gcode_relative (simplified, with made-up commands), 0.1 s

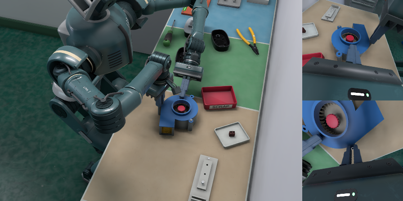R 325 -86 70, 0 0 -100, -16 -99 0, 8. L 388 -14 70, 12 -89 -45, -99 -13 -1, 0. Base. Camera 685 -856 1062, -30 58 -76, 90 44 -2

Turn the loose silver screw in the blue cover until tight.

T1 G91 G1 X-0.2 Y-0.5 Z0.0 A0.0 B0.0 C-11.1 S5.3
